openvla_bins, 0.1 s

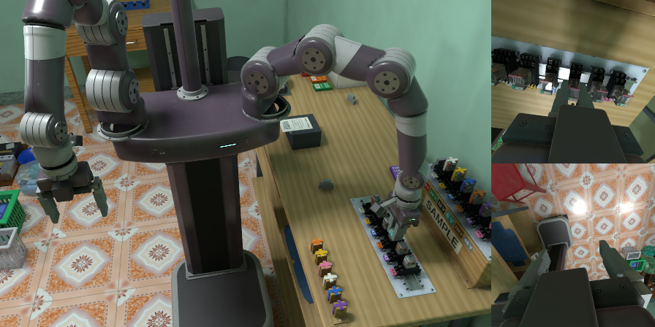R -364 106 913, 3 76 65, -99 13 -10, 94. L 421 194 1170, 3 76 65, 16 64 -75, 20. Base. Camera 985, -3 -76 -65

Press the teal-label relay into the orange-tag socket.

128 128 128 128 128 128 255 129 128 129 128 128 128 0 128 128 128
